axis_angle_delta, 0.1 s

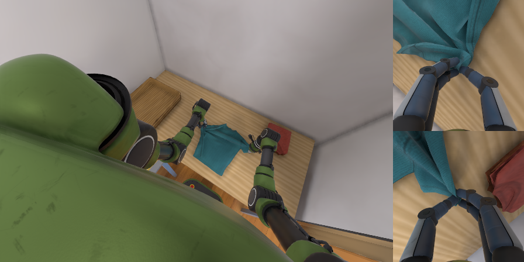R 561 -137 47, 28 -18 -94, 80 -50 33, 0, tips 0 -7 146, 12 4 147, -12 5 148. L 529 269 44, 18 -28 -94, -60 73 -33, 0, tips 0 8 146, 12 -6 147, -12 -5 148. Base. Camera 87 35 935, 38 25 -89, 55 -84 0

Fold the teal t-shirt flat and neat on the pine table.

right position: 0.6 0.2 -1.0; rotation: 0.51 0.67 -0.53 1.8; thumb: 0.0 2.5 -1.4; index: 0.0 -1.9 -1.0; middle: 0.0 -2.1 -1.1
left position: -0.8 0.3 -0.9; rotation: 0.95 0.31 0.00 2.6; thumb: 0.0 -2.7 -1.6; index: 0.0 2.1 -1.1; middle: 0.0 2.2 -1.2
